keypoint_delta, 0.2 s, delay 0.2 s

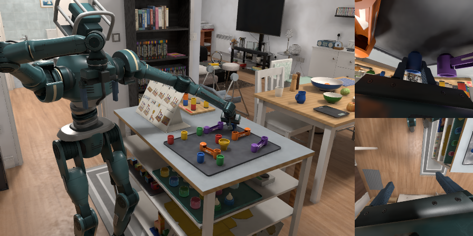R -266 348 1011, 0 100 0, 70 0 71, 110. L 347 745 1723, 24 76 60, -92 -1 38, 35. Base. Camera 779, 0 38 93, 100 -1 0

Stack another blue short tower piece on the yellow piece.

L498465503511500495491500503
